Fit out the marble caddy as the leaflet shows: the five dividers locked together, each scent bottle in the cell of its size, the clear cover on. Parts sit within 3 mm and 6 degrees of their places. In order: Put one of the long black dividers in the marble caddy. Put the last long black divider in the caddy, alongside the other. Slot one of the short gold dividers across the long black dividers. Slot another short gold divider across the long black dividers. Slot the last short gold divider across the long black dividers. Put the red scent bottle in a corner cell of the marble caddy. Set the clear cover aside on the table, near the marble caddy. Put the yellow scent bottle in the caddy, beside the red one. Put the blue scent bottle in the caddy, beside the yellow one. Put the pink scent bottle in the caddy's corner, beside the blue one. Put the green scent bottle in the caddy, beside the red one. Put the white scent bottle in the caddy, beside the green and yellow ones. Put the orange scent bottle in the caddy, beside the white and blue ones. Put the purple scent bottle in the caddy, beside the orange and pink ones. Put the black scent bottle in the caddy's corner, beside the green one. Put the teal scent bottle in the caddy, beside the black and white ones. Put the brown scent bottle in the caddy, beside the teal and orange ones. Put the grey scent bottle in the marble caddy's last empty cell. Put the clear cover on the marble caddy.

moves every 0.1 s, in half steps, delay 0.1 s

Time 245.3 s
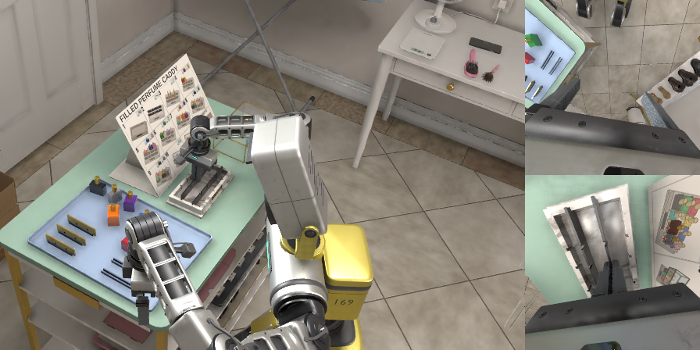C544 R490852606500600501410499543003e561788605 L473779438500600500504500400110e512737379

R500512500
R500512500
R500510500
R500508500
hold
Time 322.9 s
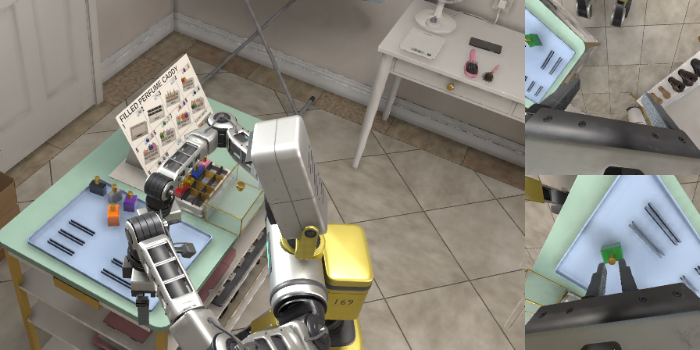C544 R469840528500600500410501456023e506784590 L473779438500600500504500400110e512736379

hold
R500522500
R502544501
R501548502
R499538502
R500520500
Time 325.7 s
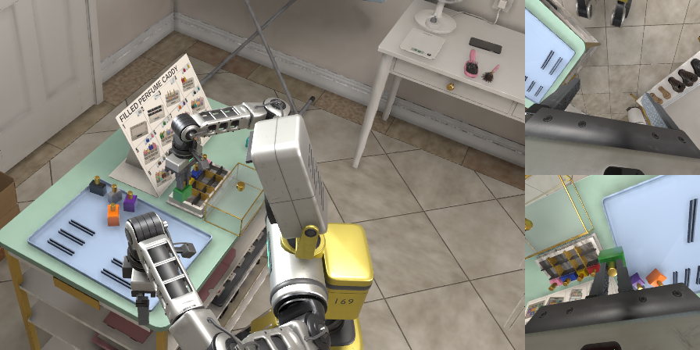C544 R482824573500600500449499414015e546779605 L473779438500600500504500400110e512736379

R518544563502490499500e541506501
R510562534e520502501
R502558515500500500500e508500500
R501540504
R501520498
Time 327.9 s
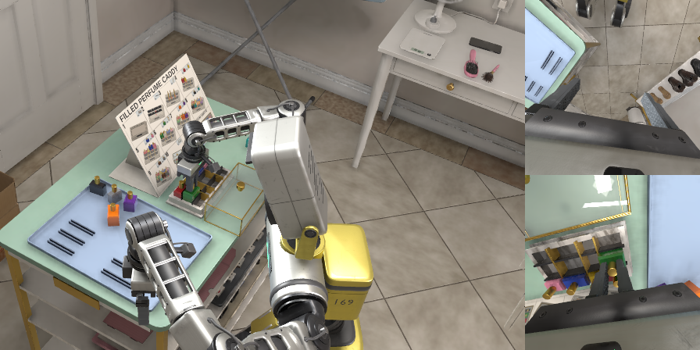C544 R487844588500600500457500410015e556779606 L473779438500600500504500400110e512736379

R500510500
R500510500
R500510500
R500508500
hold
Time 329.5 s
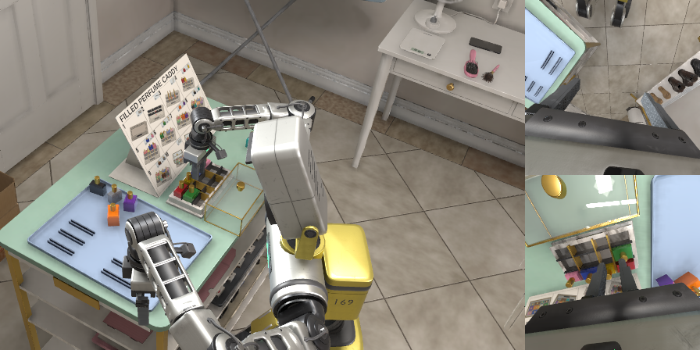C544 R493833594499600500453500412023e564778605 L473779438500600500504500400110e512736379

R584500587501562498500
R584500589500570500500
R586500588500572500500
R586500588500572500500e548500476
R584500587500572500500e541504478
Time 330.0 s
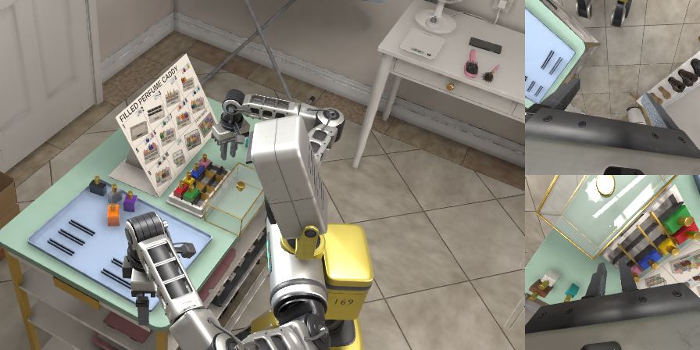C544 R516833618500600500412500452023e585778598 L473779438500600500504500400110e512736379

R584500587500572500500e529502483
R584500587501572498500e520496487
R584502587502566499500e510498494
R582502586502560499500e502500499
R571512573500544500500
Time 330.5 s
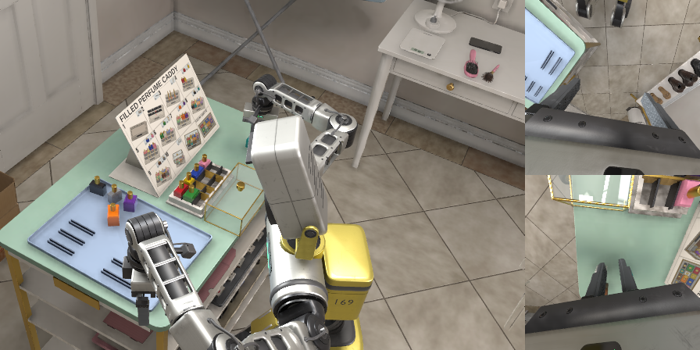C544 R539833642500600500402500518023e592778593 L473779438500600500504500400110e512736379

R551530555500524500500
R530536535502510499500
R512534516
R503522505
hold
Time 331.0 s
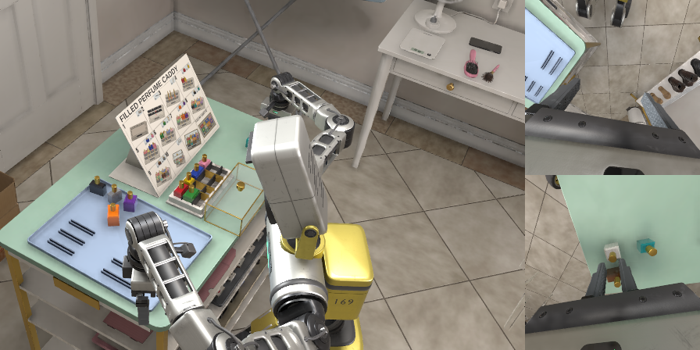C544 R552840655500600500409500540023e591780595 L473779438500600500504500400110e512736379

hold
R498504499
R499524498
R499542498500498500500
R500546500e498522499
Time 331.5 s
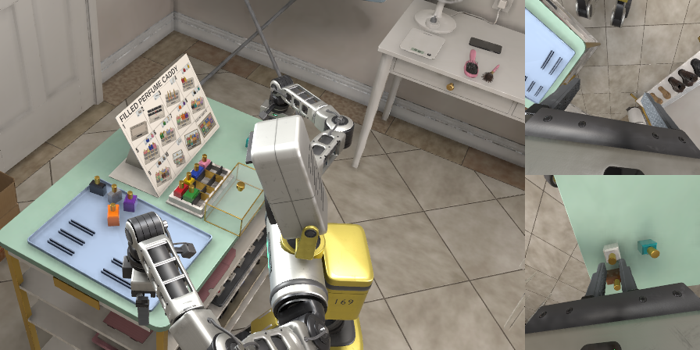C544 R552843655500600500408500540023e591781595 L473779438500600500504500400110e512736379

R500538500
R500520500
hold
hold
R500500500500500500477
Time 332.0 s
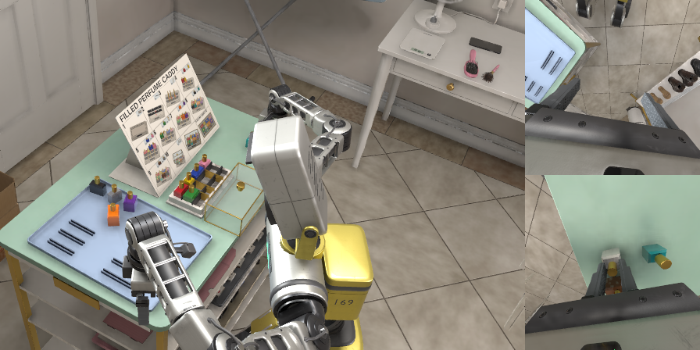C544 R552851655500600500408500539023e590784595 L473779438500600500504500400110e512736379

hold
hold
hold
R500496500
R500474500
R500446500
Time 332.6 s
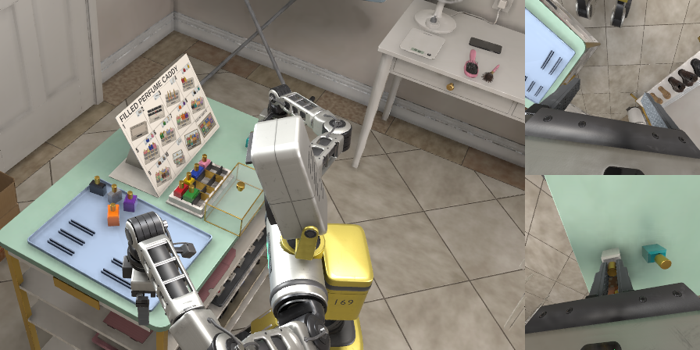C544 R552850655500600500408500539015e590783595 L473779438500600500504500400110e512736379

R501418498
R499400498e505470495
R487408488e503476497
R470430471e503478497
R449458451498502499500e503488497
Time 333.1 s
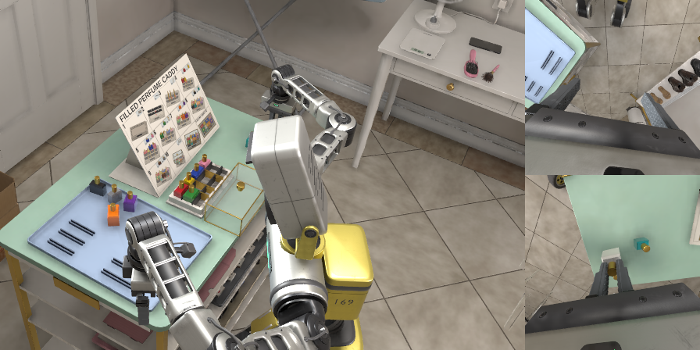C544 R550829654500600501408500539015e591777594 L473779438500600500504500400110e512736379

R429482433e498498501
R415494423500502500500e495500503
R412498418e488498507
R411500416e475500514
R409502415498502501500e466502520
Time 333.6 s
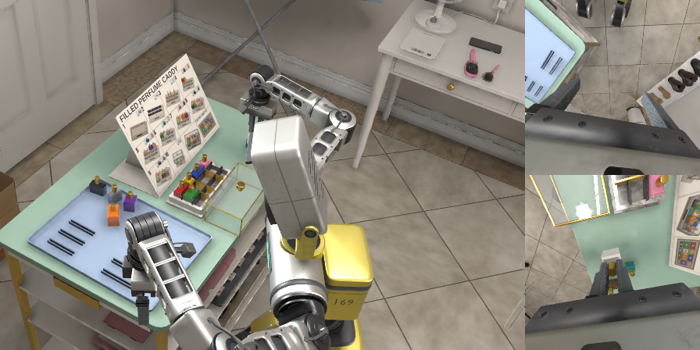C544 R529823633501600501409500541015e589775596 L473779438500600500504500400110e512737379

R411500416e456504523
R411500416500502500500e448502525
R411500416e437502526
R412502418499502502500e431506525
R424510428e430510521
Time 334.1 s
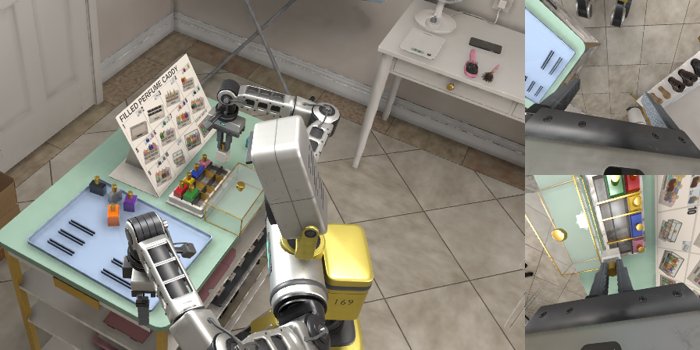C544 R507824612501600501409500542015e577775601 L473779438500600500504500400110e512736379

R437524442e440508515
R459546462
R479564480500500500500
R492556492
R499538498
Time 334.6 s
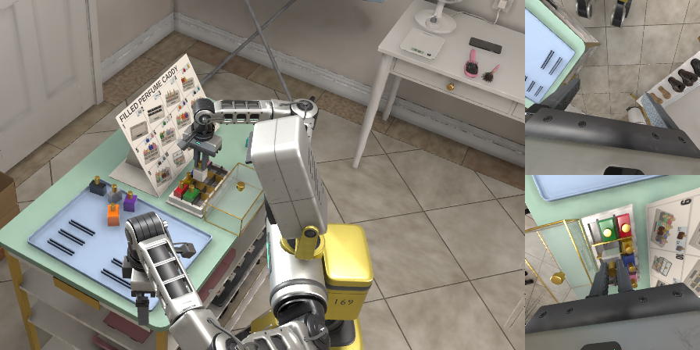C544 R492835598501600500410500543015e563777605 L473779438500600500504500400110e512736379

R502518501
hold
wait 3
R500500500
R498504499
R498508499499500502500
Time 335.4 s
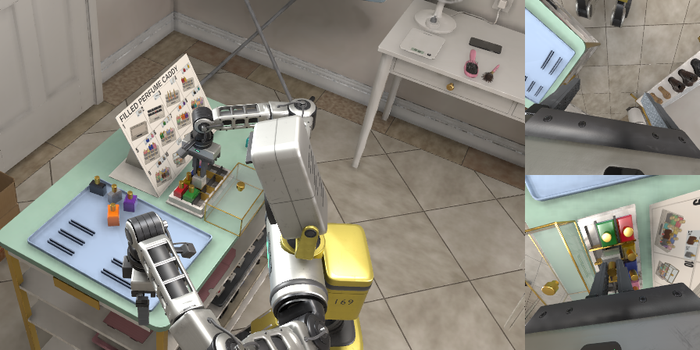C544 R492838598500600500410500543015e563777605 L473779438500600500504500400110e512736379

R500510500
R500510500
R500510500
R500510500
R500510500
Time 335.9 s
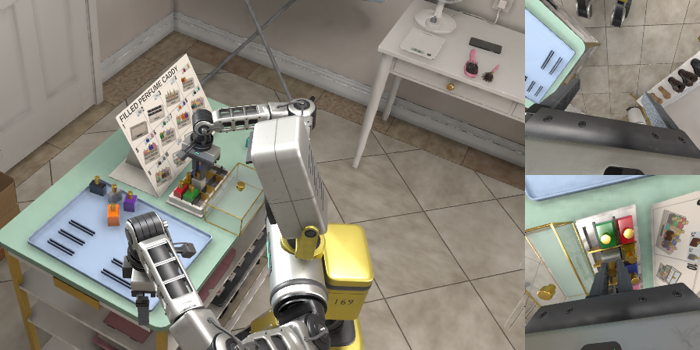C544 R492841598499600500410499543015e563776605 L473779438500600500504500400110e512736379

R500510500
R500512500
R501512498
R500510500
R500510500
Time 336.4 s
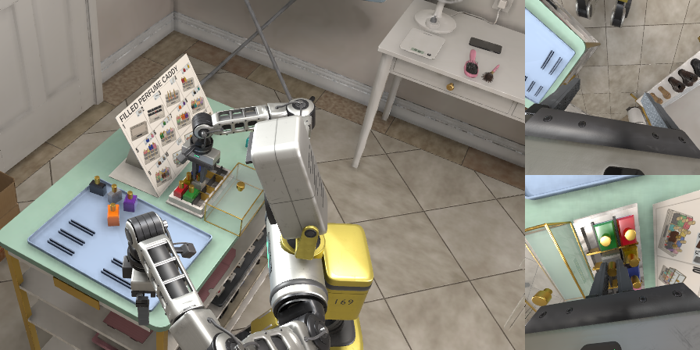C544 R492845598499600500410499543015e563776605 L473779438500600500504500400110e512736379

R500510500
R500510500
R500512500
hold
R500504500
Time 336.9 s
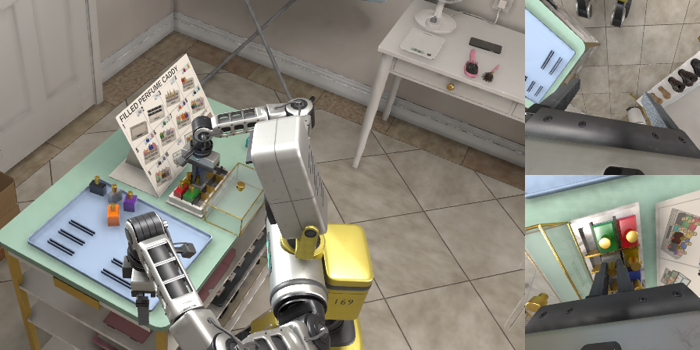C544 R492847598499600500410499543015e562776605 L473779438500600500504500400110e512736379

R500502500
hold
R500502500500500500510
R500502500500500500508
hold
R498480499
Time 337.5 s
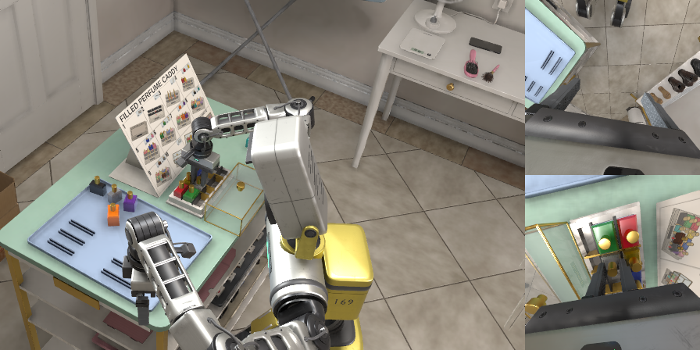C544 R492848598500600500410499543023e562776605 L473779438500600500504500400110e512736379

R497446497
R484432490500502500500
R466440480500504500500
R439460467500516500500
R413482454501534498500
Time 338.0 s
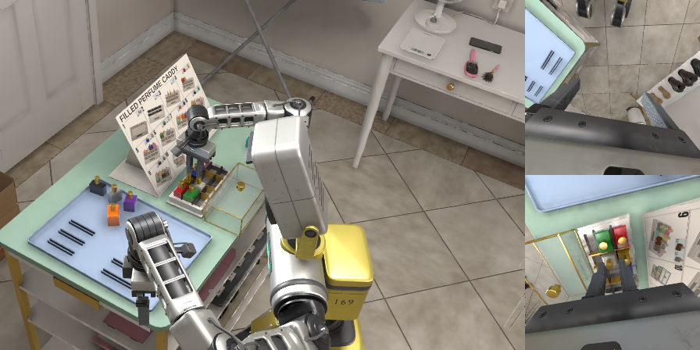C544 R486834595499600500411499546023e560777605 L473779438500600500504500400110e512736379

R397496443501548498500
R392500440500556500500
R390500439499560502500e383516474
R390500439499562502500e384508462
R390500439502562501500
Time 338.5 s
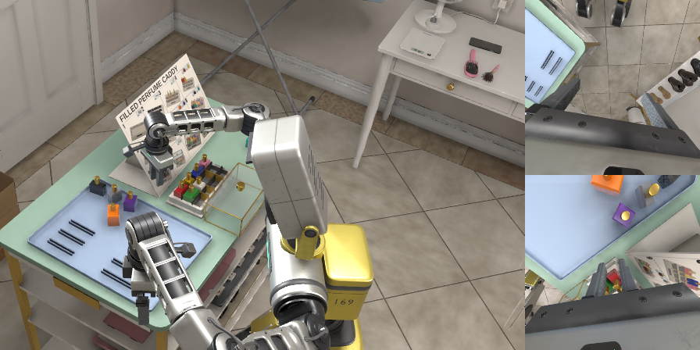C544 R458833579500600500443500582023e529782602 L473779438500600500504500400110e512736379

R390500439502562501500
R401510444499550502500
R421524456499530502500
R449532474499514502500
R474532489501506502500
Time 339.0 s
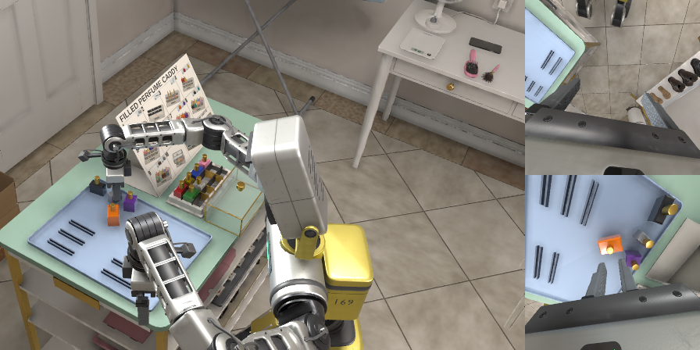C544 R432836564501600500483500598023e502784587 L473779438500600500504500400110e512736379

R492522498
R498510501
hold
R501500502
hold
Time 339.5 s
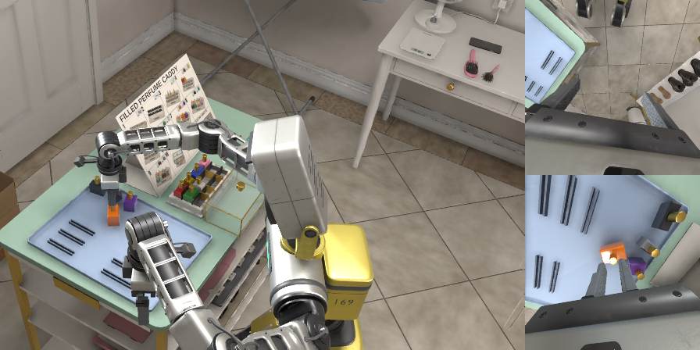C544 R430840564500600500484500599023e499786584 L473779438500600500504500400110e512736379

hold
R499514502
R499536504
R499548504
R499544502
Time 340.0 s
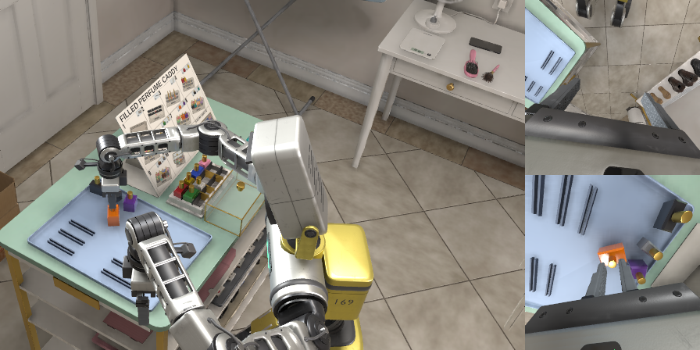C544 R430845564500600500484500599023e500787584 L473779438500600500504500400110e512736379

R500528500500498500500
hold
hold
R500500500500500500477
hold
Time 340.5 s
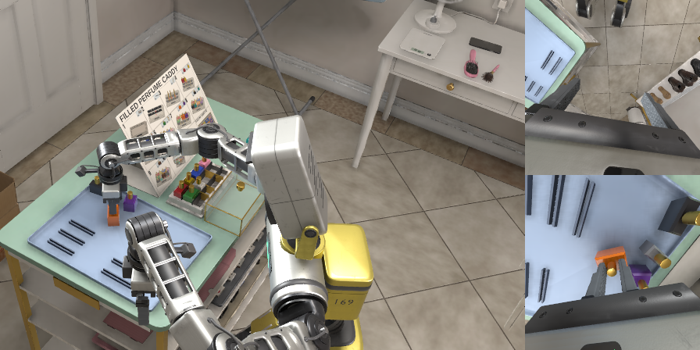C544 R430850564500600500483500599018e499790583 L473779438500600500504500400110e512736379

hold
hold
hold
R500484500
R500460500
R500430500
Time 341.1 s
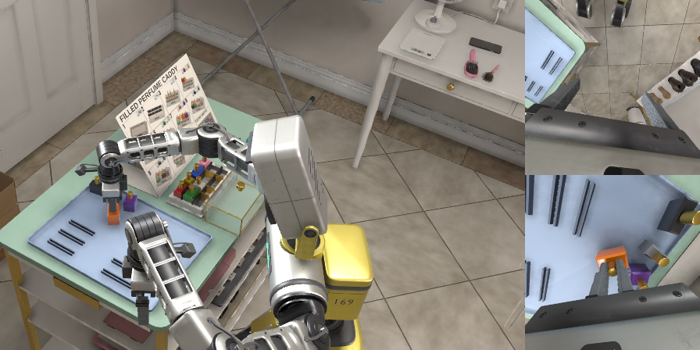C544 R430846565500600500483500599015e500788584 L473779438500600500504500400110e512736379

R502406501500502500500
R511404507500504500500
R527422516500508500500
R549450532498514499500
R572476548498522499500
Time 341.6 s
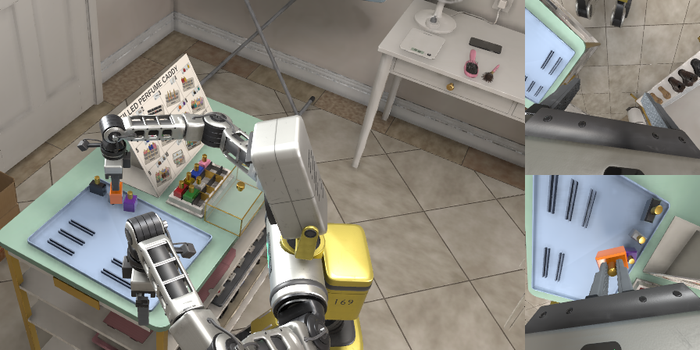C544 R436825568500600500490500599015e505781589 L473779438500600500504500400110e512736379

R590492559501526498500
R597498563501530498500
R598500566500532500500
R600500566498532499500
R600500566499532498500
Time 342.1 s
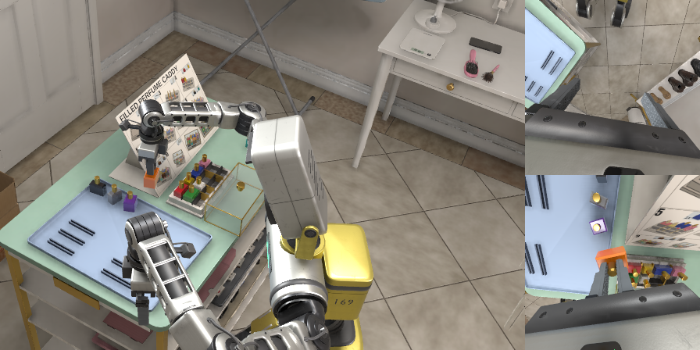C544 R459824584499600500515500599015e525781601 L473779438500600500504500400110e512736379

R598500566501530498500
R598500566501528498500
R600500566500526500500e607490504
R592506560500520500500e599496496
R577516552500510500500e579498490
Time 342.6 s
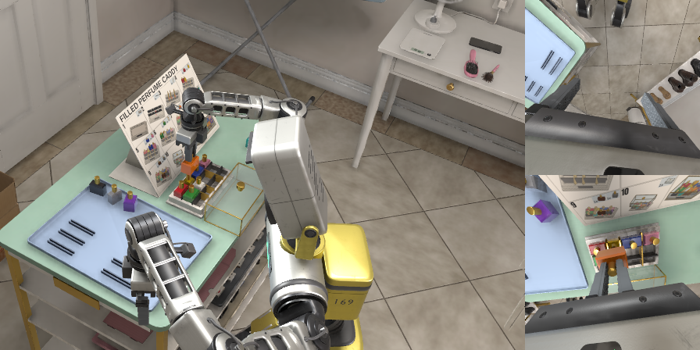C544 R489824603500600500542500591015e561778605 L473779438500600500504500400110e512736379

R552538537501504498500e554498492
R530558520
R512558509
R505544503
R502524501
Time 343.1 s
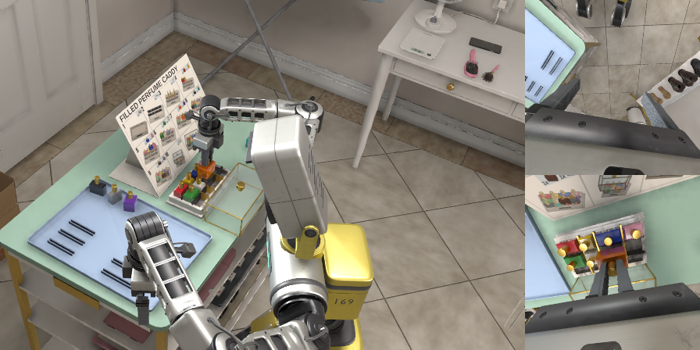C544 R497836609501600500544500590015e568777604 L473779438500600500504500400110e512736379

hold
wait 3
R498500499
R498502499499500502500
R500506500499498504500
R500508500
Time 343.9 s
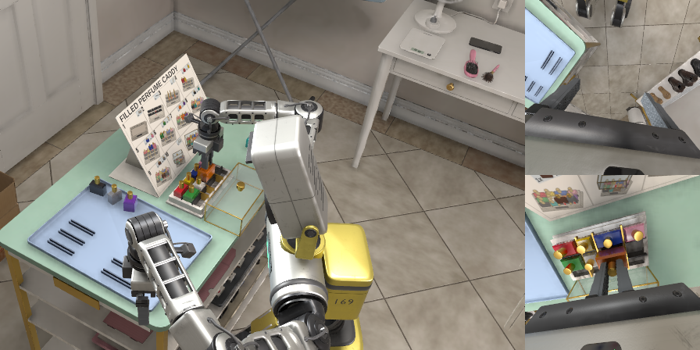C544 R497839609500600500544500590015e569777604 L473779438500600500504500400110e512736379

R500510500
R500510500
R500510500
R500510500
R500510500
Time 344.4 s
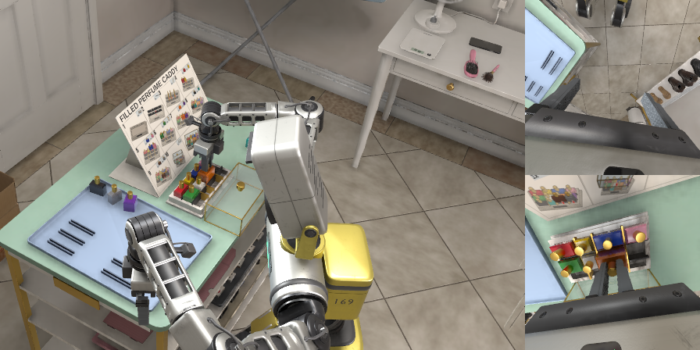C544 R497841609499600500543501590015e569777604 L473779438500600500504500400110e512736379

R500510500
R500510500
R500512500
R500512500
R500510500
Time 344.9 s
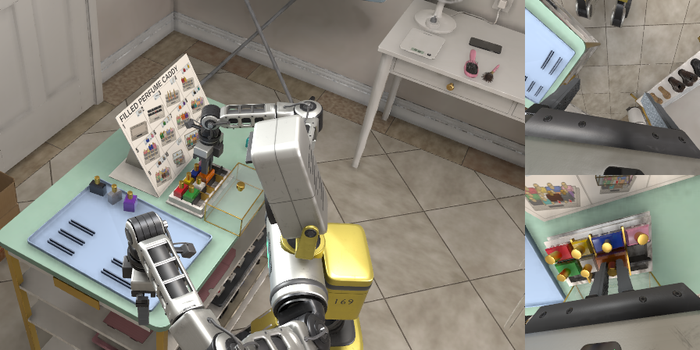C544 R497845609499600500543501590015e568777604 L473779438500600500504500400110e512736379

R501510498
R501510498
R500508500
hold
hold
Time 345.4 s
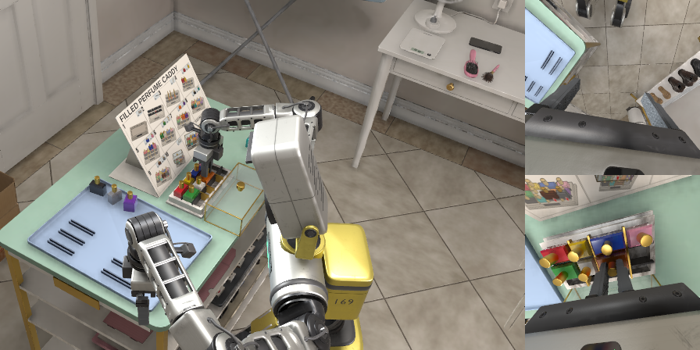C544 R497847609499600500543501590015e568777604 L473779438500600500504500400110e512736379

R500504500500500500510
R500504500500500500508
R499500502
R500476500
R498446499e509506498
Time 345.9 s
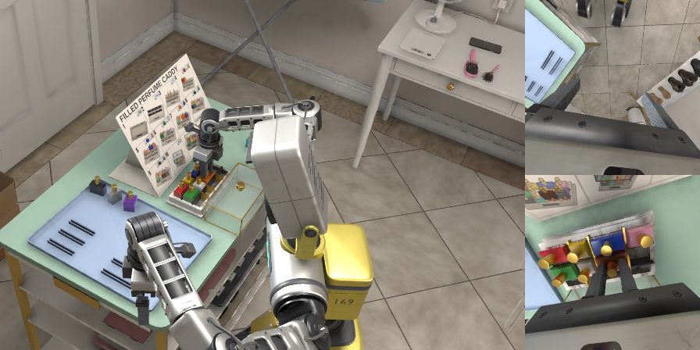C544 R497847609499600500543501590023e567777604 L473779438500600500504500400110e512736379

R486436492
R468442481
R442460468500494500500
R421482456500486500500
R406496448501482498500
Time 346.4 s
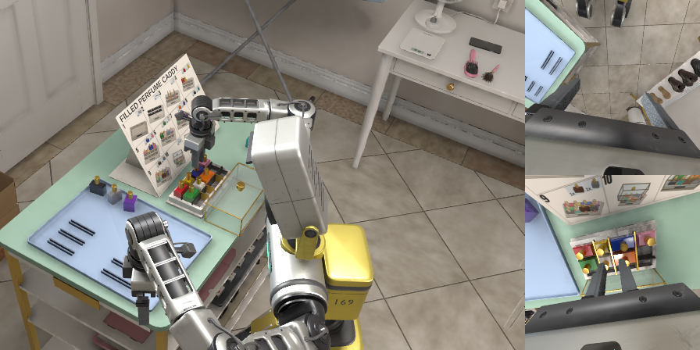C544 R487833604498600500540501592023e563778605 L473779438500600500504500400110e512736379

R399500444501478498500
R395500443500476500500
R395500443500476500500
R396500441500476500500e391506473
R398500441502476501500
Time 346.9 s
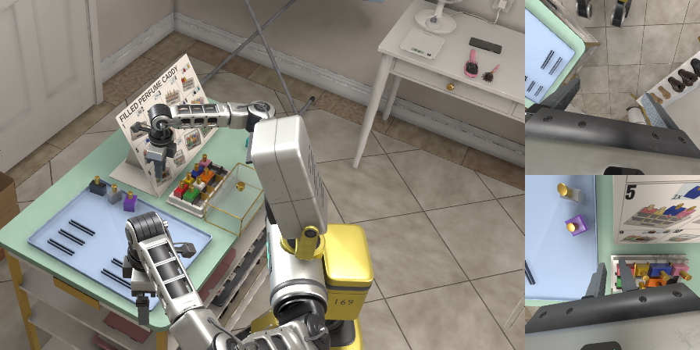C544 R457833586500600499517501599023e527781601 L473779438500600500504500400110e512736379

R412510451502482501500
R433526463500490500500
R460532479499496502500
R482530491
R496520501
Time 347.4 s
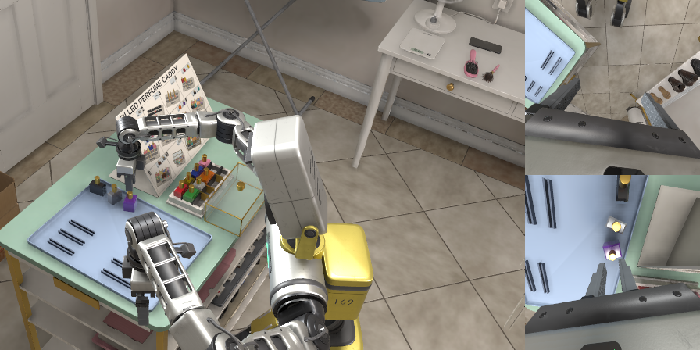C544 R441838578500600500508500600023e512783594 L473779438500600500504500400110e512736379

R499508502
hold
hold
R499522502
R499544504
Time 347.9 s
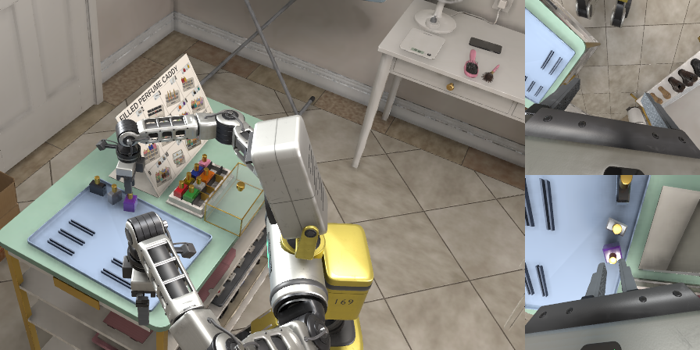C544 R441840578500600500508500600023e511784594 L473779438500600500504500400110e512736379

R499548504
R498538501
R500520500
R501506498
R500500500
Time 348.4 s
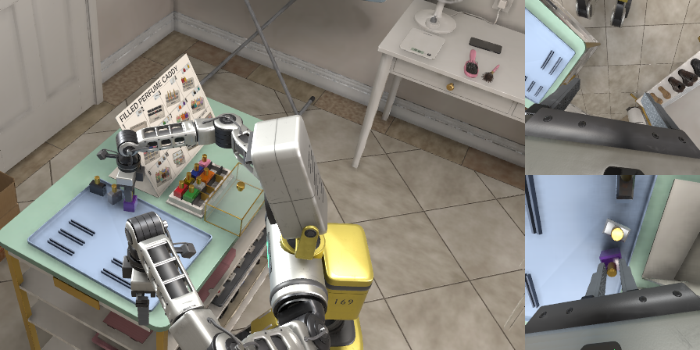C544 R441850578500600500508500600023e511787593 L473779438500600500504500400110e512736379

hold
R500500500500500500477
hold
hold
hold
R500494500
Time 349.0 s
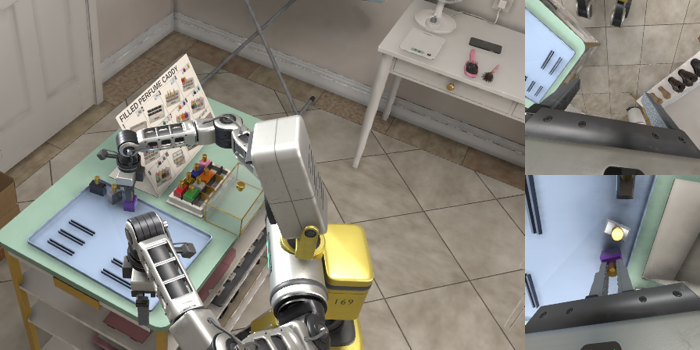C544 R441850578500600500508500600015e511787593 L473779438500600500504500400110e512736379

R500472500
R500444500
R502414501
R506398502500502500500
R526410511501506498500
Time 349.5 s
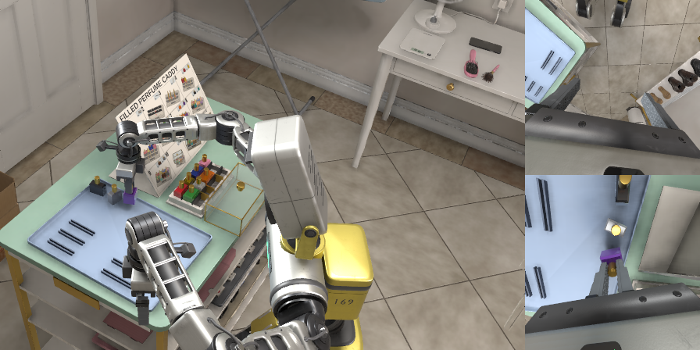C544 R441839578500600500508500600015e511784594 L473779438500600500504500400110e512736379

R550438522501508498500
R577468535500514500500
R601488546500518500500
R612498553498520499500
R613500557498520499500
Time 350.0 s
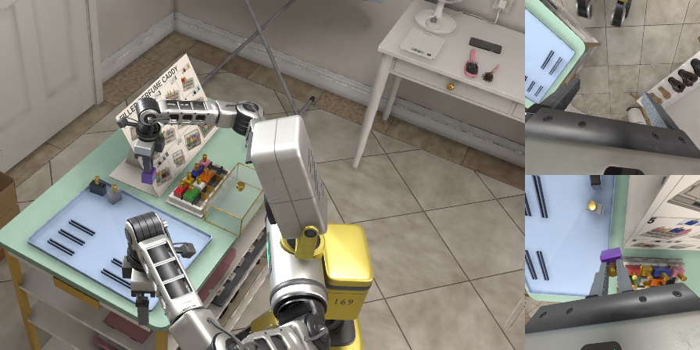C544 R460824587499600501520500598015e534780603 L473779438500600500504500400110e512736379

R608500567499522498500
R604500576501522498500e608496508
R598502582501520498500e601500500
R593502585500518500500e591504493
R582508580500512500500
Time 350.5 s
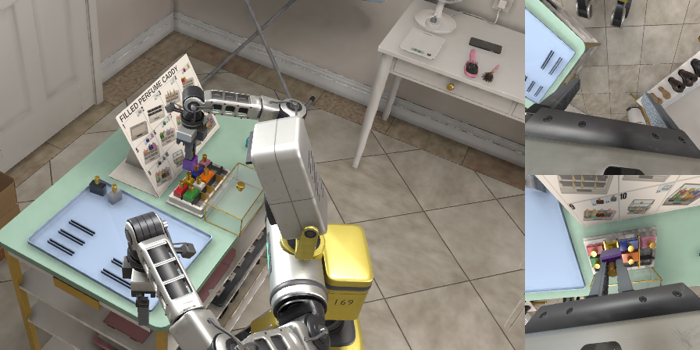C544 R486824605500600500537500593015e558779605 L473779438500600500504500400110e512736379

R569520568500508500500
R545544547
R524562527
R509558511
R503540503
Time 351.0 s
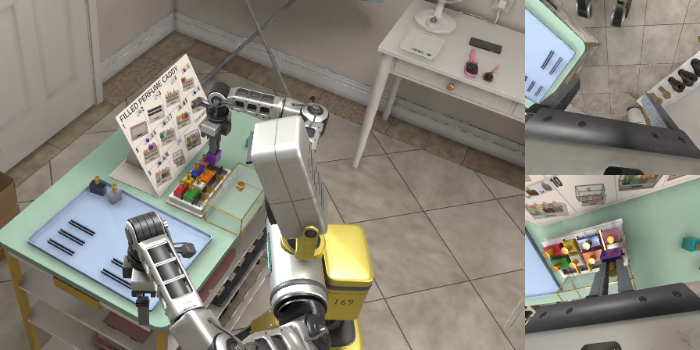C544 R502833621500600500544500590015e572778603 L473779438500600500504500400110e512736379

R500518500
R500504500
hold
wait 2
R500502500
R500504500
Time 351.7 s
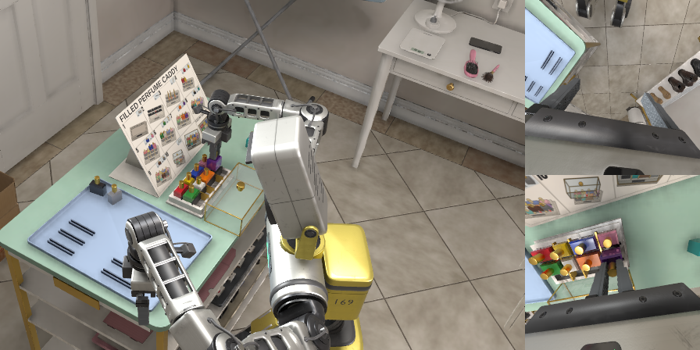C544 R502839621500600500544500590015e572778603 L473779438500600500504500400110e512736379

R501508498
R501510498500498500500
R500510500e498506501
R500510500e498508501
R500510500
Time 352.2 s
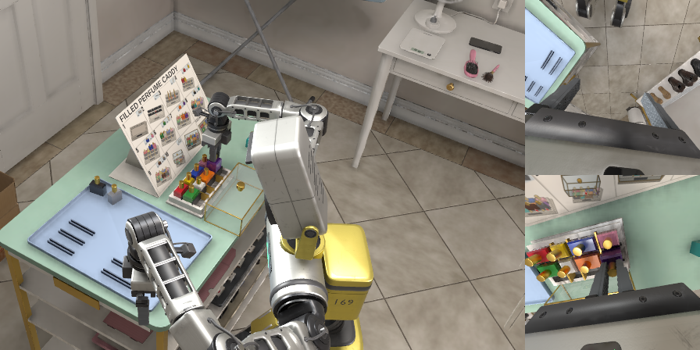C544 R502841621500600500543500590015e572779603 L473779438500600500504500400110e512736379

R500510500
R500510500
R500512500
R500512500
R500510500
